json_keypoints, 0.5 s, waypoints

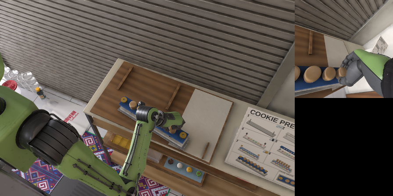R 446 -355 109, -4 -9 -99, 80 -61 2, 28, tips 15 25 124, 24 68 125, 7 68 125, -10 42 56. Base. Camera -34 -568 1210, 43 30 -85, 51 -86 -4
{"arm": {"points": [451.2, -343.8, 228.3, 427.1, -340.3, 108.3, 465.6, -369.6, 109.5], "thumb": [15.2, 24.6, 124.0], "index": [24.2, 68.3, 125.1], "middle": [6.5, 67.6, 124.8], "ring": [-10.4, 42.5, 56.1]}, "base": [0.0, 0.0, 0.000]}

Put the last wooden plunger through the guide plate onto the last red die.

{"arm": {"points": [450.7, -343.8, 224.3, 432.8, -345.0, 104.5, 459.5, -365.1, 105.4], "thumb": [16.0, 34.4, 122.0], "index": [23.5, 63.5, 124.1], "middle": [6.3, 62.4, 122.9], "ring": [-10.4, 41.7, 56.8]}}
